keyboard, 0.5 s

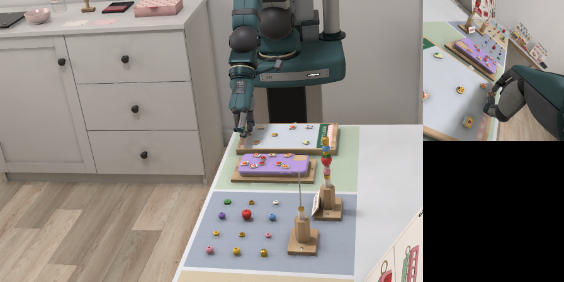R 2 703 1352, 2 100 -9, -33 -8 -94, 6, tips 18 31 106, 18 61 108, 7 44 67. Camera 733, -6 46 88, 99 12 0

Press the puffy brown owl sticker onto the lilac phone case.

> d3 r1 s5 i4 q16 j11 x2
